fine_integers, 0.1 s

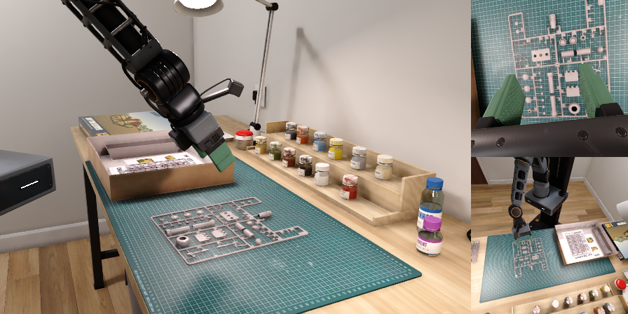R 546 231 166, 30 49 -82, 77 -63 -8, 66. Camera 858 -507 400, -33 90 -29, 94 35 1
54565,23099,16579,-24701,-11352,-7164,6600

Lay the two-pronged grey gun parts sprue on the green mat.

59054,21852,13379,-25220,-11442,-7524,6600
